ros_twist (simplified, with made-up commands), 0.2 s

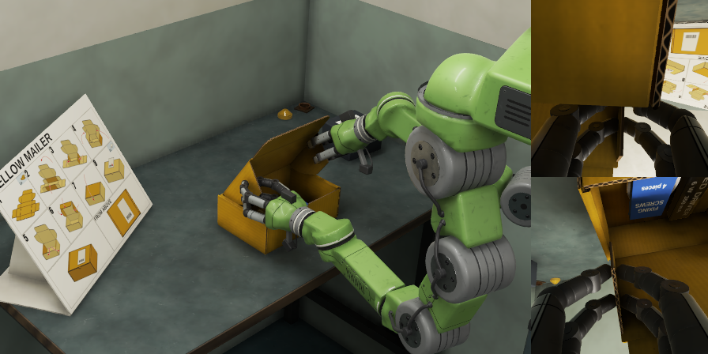R 605 -97 953, 77 6 -64, 5 99 14, 2, tips 19 -14 146, 18 4 145, -18 7 146, -18 -10 146. L 615 107 926, 100 -2 -1, 2 100 -1, 0, tips 19 8 145, 18 -4 145, -18 -5 145, -18 7 146. Base. Camera -513 1202 1876, 61 -62 -50, -70 -72 3

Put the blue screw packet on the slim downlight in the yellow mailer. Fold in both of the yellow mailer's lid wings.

right_twist: {linear: {x: 0.000, y: 0.002, z: 0.000}, angular: {x: 0.00, y: 0.00, z: 0.00}}
right_gripper: {position: 0.017}
right_thumb: {thumb_x: 0.000, thumb_y: -0.039, thumb_z: 0.005}
right_index: {index_x: 0.000, index_y: 0.069, index_z: 0.005}
right_middle: {middle_x: 0.000, middle_y: 0.049, middle_z: 0.009}
right_ring: {ring_x: 0.000, ring_y: -0.051, ring_z: 0.002}
left_twist: {linear: {x: 0.000, y: 0.000, z: 0.000}, angular: {x: 0.00, y: 0.00, z: 0.00}}
left_gripper: {position: 0.000}
left_thumb: {thumb_x: 0.000, thumb_y: 0.000, thumb_z: 0.000}
left_index: {index_x: 0.000, index_y: 0.000, index_z: 0.000}
left_middle: {middle_x: 0.000, middle_y: 0.000, middle_z: 0.000}
left_ring: {ring_x: 0.000, ring_y: 0.000, ring_z: 0.000}
cmd_vel: {linear: {x: 0.000, y: 0.000}, angular: {z: 0.00}}
